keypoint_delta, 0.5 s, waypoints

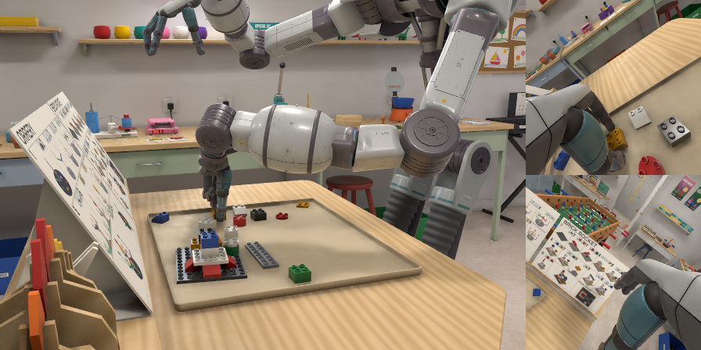R -247 -38 1478, 0 100 0, -90 0 -43, 119, tips 21 -14 152, 30 130 154, 6 130 155. L -116 362 1208, 0 100 0, 32 0 -95, 23, tips 21 -27 153, 22 -89 154, 9 -54 93. Camera 390, 0 22 98, 100 1 0

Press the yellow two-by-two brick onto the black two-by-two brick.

R500500500t500500500i500500500m500500500 L500500500497500509503500491t500493500i500506500m500499500
